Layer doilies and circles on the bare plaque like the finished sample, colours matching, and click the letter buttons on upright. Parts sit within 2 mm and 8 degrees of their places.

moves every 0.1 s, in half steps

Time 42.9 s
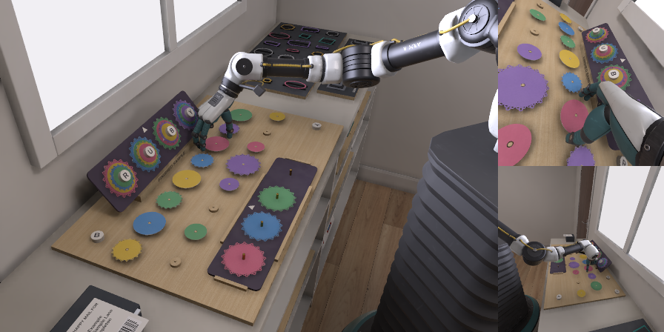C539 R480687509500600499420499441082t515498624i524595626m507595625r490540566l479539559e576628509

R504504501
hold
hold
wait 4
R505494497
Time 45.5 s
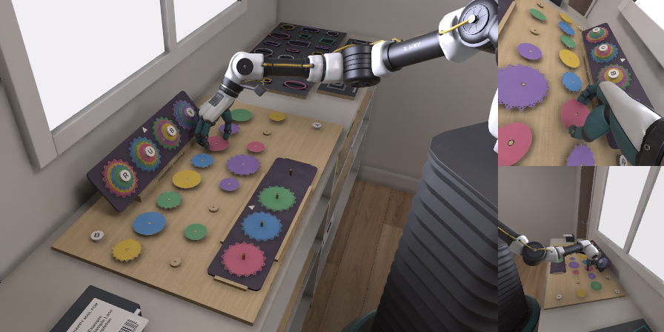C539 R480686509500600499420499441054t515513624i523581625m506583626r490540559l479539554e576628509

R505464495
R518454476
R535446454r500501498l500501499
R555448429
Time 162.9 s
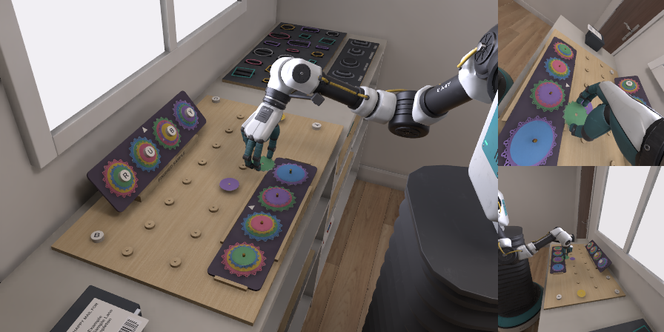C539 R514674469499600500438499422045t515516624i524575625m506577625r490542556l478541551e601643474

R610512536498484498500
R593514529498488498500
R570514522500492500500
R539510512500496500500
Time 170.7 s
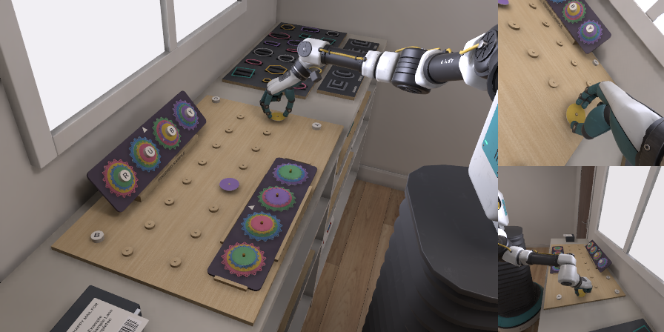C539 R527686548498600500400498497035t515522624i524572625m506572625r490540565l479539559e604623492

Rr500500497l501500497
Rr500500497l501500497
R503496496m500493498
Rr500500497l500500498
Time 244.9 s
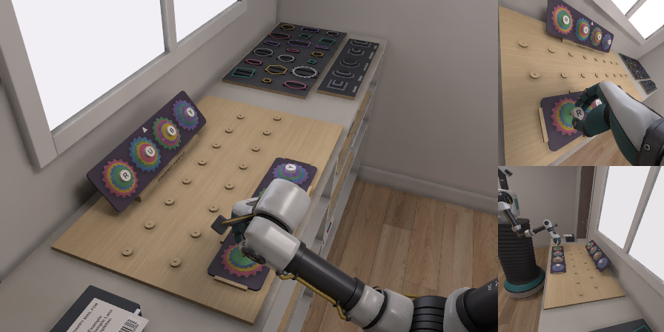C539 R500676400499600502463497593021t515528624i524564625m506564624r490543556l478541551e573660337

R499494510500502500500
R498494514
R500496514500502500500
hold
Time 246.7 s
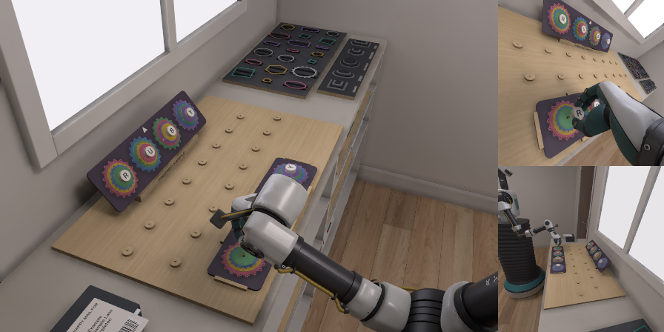C539 R500676403499600502464498593021t515528624i524564625m506564624r490543556l478541551e573660340

R497514492501498504500
R499518492501498504500
R501520494
R501520496
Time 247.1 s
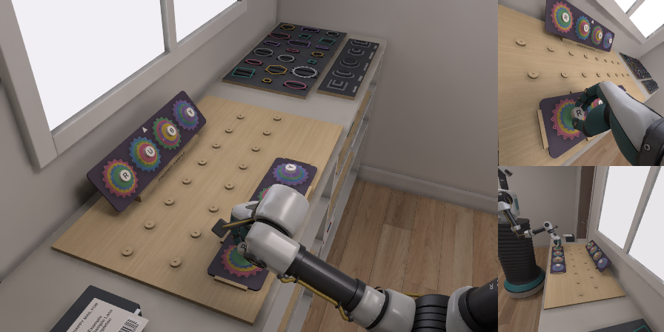C539 R500681402497600503463496593021t515528624i524564625m506564624r490543556l478541551e574661338

R501516496t500513497i499493498m501494498
R500514498
R500514498
R500512498
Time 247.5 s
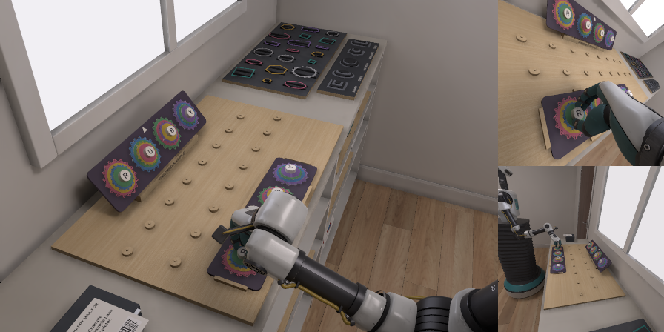C539 R500684402496600503463496593021t514528624i524564625m507564624r490543556l478541551e575661337

hold
hold
Rt501510498i499495499m499496499
Rt500503500i500498500m500499500
Rt500499500i500501500m500501500
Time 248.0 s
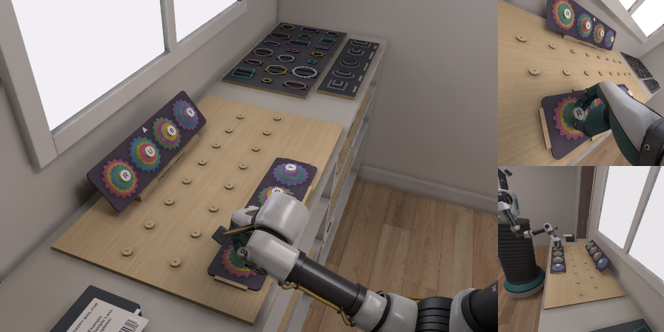C539 R500684402496600503463496593022t514528625i524564625m506565625r490543556l478541551e576661337

Rt500497500i500503500m501503500
Rt500495500i500505500m500505500
Rt501494499i500508500m500507500r500498504l500500503
Rt501494500i500508501m500507501r500499504l500499503
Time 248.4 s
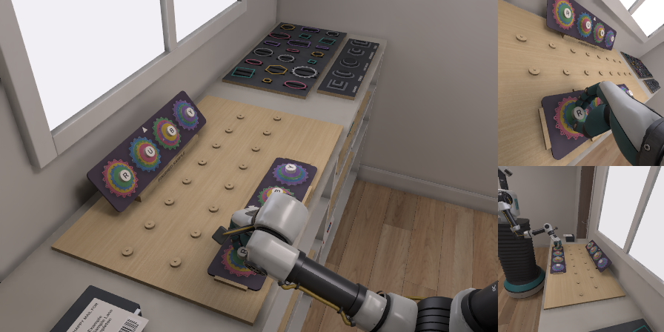C539 R500684402496600503463496593031t514524624i524569625m507570625r490542557l478541552e576661337

Rt501495500i499507501m500504501r500498507l501498506
Ri500501500m500501500l500499503
R501492496t501499500i500498500m499499500r500500503l500500503
R500484498r500500502l500500502
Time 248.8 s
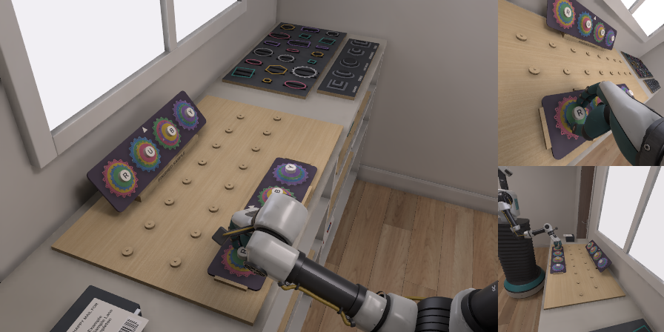C539 R500684402497600503463496593039t515519624i524573625m507573625r490541563l478540557e576661337

R500474498t501508499i500497499m500497499r500500502l501499502
R500470498t501517497i499493498m500493498r500500499l501500500
R500472498t499500500i500501500m500500501r500500502l500500501
R500478498i500503501m500503501
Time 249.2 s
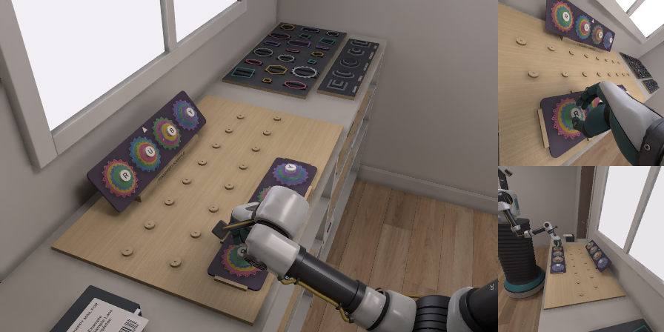C539 R500680402497600503463496593024t516530623i523569624m506569624r490541564l479539558e575661338

Rm500504501r500500502
R500492498t500497501
R500496498
hold
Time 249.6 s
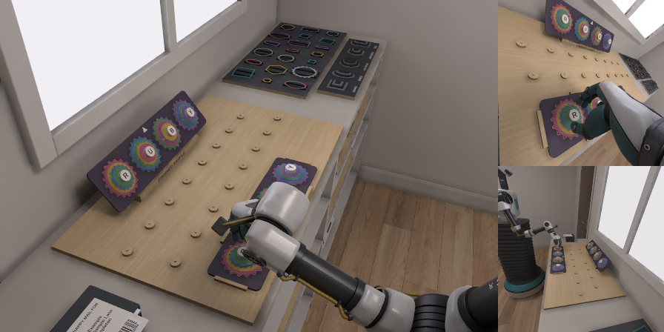C539 R500679402497600503463496593036t515521625i524572625m506572625r490541566l478539559e574660338

hold
R500498498498500500500t500513500i500488500m500488500
R500496498496500497500
R500496498497500495500t500509500i500488500m500488500
R499496496497500495500t502516495i499492497m500493497r500500499
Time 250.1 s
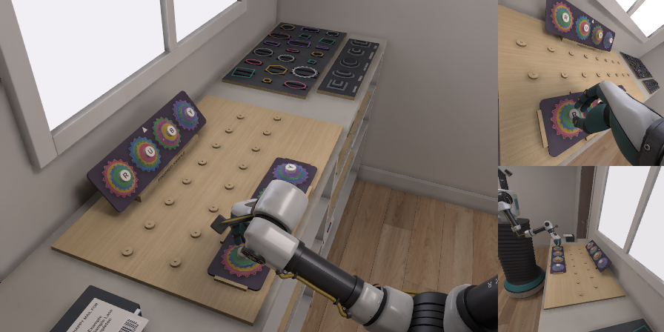C539 R500679402498600501463498593013t515533625i524561626m506561625r490541566l478539559e573660339

R501498496t500502500i500497500m500498500r500499500
Rt502517494i499491497m500492497r500500499l501500499
Rt499495501i500503501m500502501r500500501l501500501
R500496498t499494502i500503501m500502501
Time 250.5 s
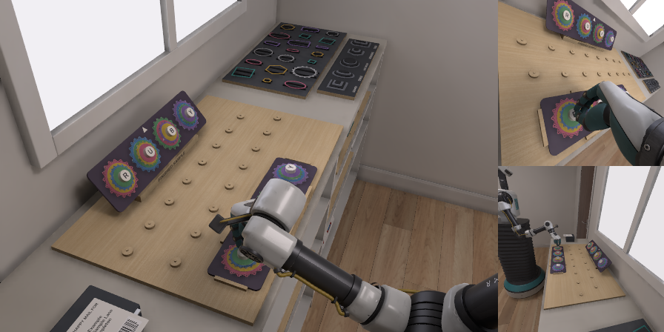C539 R500679402499600500463500593000t516544622i523555624m506555623r490540566l479539559e573660339

hold
R500502498
R500512498
R500522498r500500499
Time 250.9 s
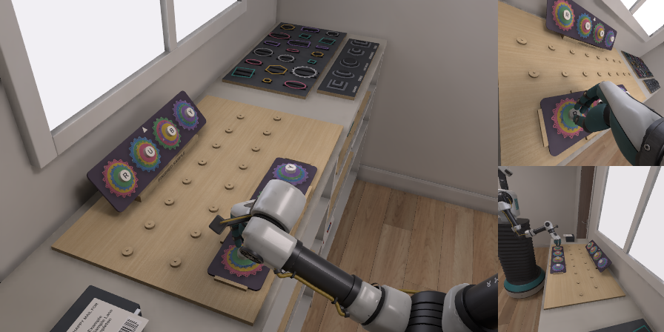C539 R500680402499600500463500593008t515535625i523559626m506558625r490540567l479539560e573660339

R500524498
R501526496
R503534494
R503538494i501502500
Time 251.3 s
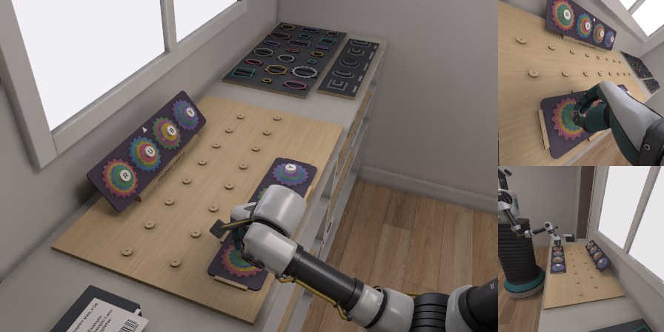C539 R499681402497600502463498593008t514535625i523557625m506557624r490540566l479539560e574660339

R503538496497500495500t501501499
R503528496i501502501m500502502
R503508496i501503502
R503492494t501508498i500501500m500500501l500500499
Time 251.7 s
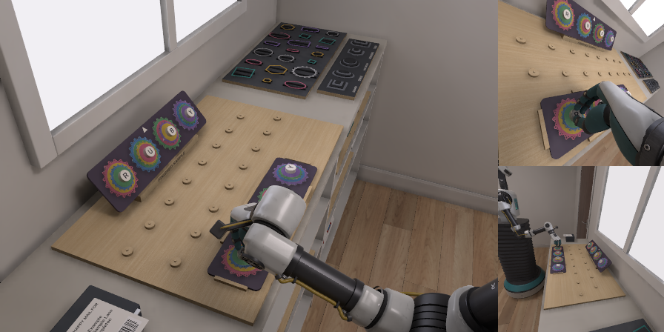C539 R499682402498600501463498593008t515534624i523557625m506557624r490540566l479539560e574660339

R503476494t502517494i499496498m500495497r500500497l500500497
R501470496t502520493i499493497m499492496
Rt499493502i501502501m500502501r500500501l500500501
R501488496t499489504i501503502l500500502
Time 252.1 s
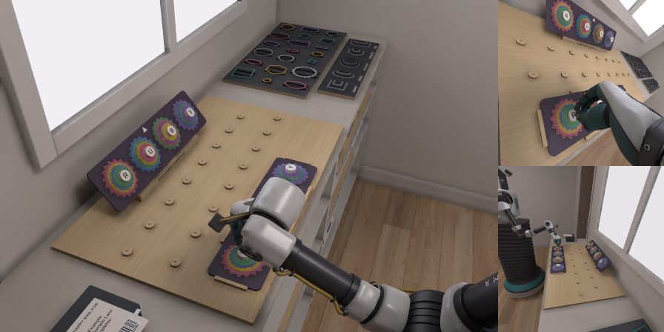C539 R500678402499600500463500593000t516546621i523556624m506554623r490540564l479539558e572660339

hold
hold
R512492526
R525488554
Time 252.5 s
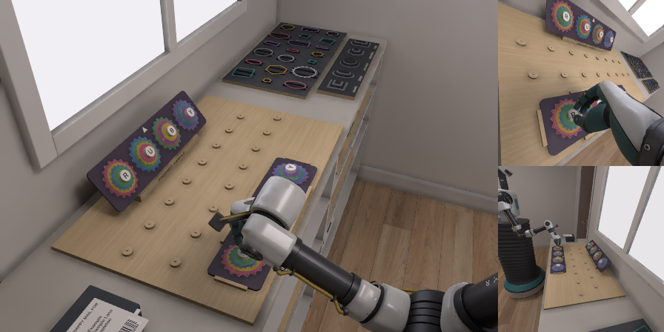C539 R500678403499600500463500593007t515536624i524558626m506558625r490540566l479539559e573659341

R540490589
R546498602
R543506595
R533510569
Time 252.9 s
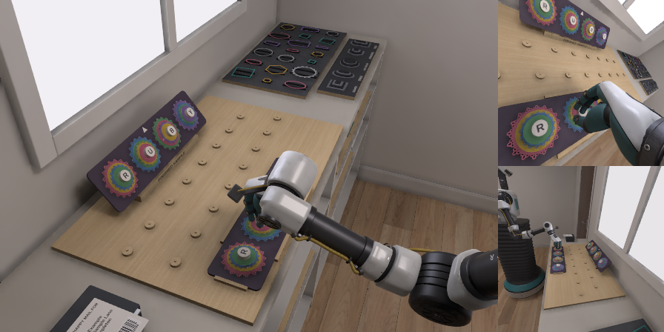C539 R508678421500600500463500593008t515536624i524558626m506558625r490540566l479539559e582655358

R517516537
R507522511
R500524498
R501524496
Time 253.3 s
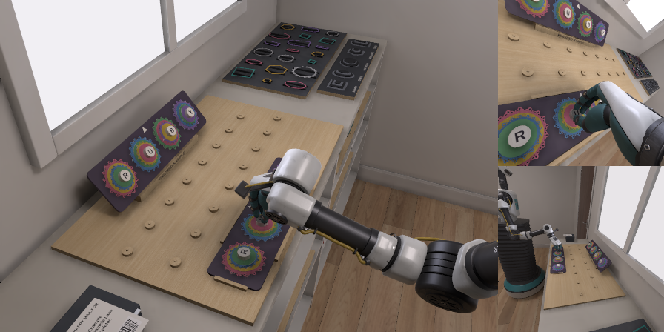C539 R510681426499600500463499593007t515535624i524557625m506557625r490540566l479539559e585654361

R503530496
R503538496m500502501
R503538496i500502501
R503534496i500503501
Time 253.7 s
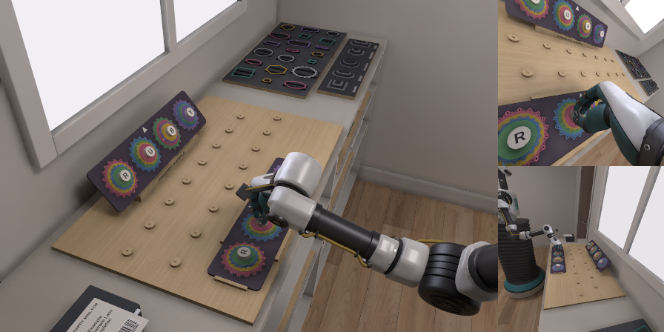C539 R510682426498600502463497593007t514535624i523556625m506556624r490540566l479539559e585654361

R503518496m501503502
R503500496t501501500i501504501m501504502
R503484496
R503472496m500504502
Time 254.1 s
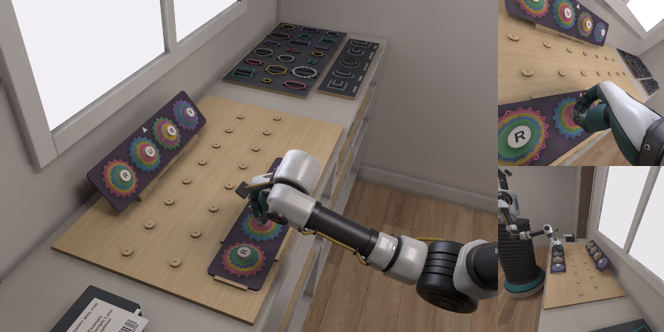C539 R510681427499600500463500593008t515536624i524559625m507559625r490540566l479539559e585654361

R501470494m500502501
Ri500499500m500499500
Rm500498499
hold
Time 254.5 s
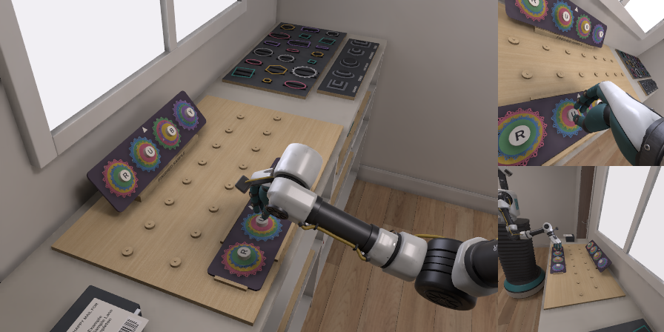C539 R510678426499600500463500593009t515536624i524560626m507560626r490540566l479539559e585653362

hold
R510492526
R524488556
R540490589
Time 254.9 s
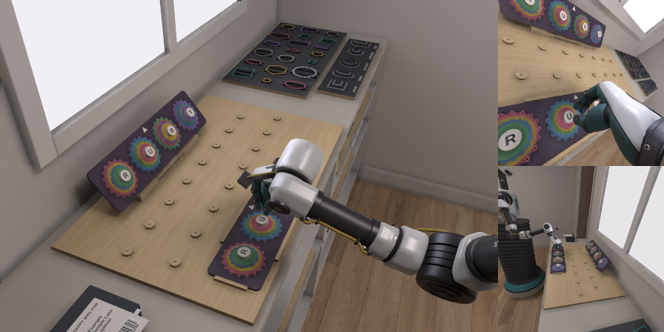C539 R511677429499600500463500593008t515536624i524559626m507559625r490540566l479539559e587651366

R546498604
R543506595
R532510571
R517516537
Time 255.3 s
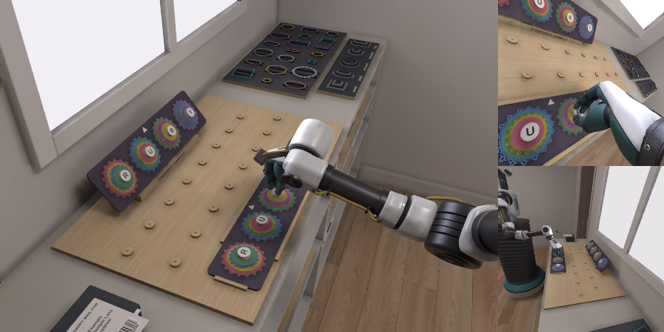C539 R520679449500600499463500593008t515536624i524559626m507559625r490540566l479539559e592644376

R506520513
R500524498
R501524496
R503528496
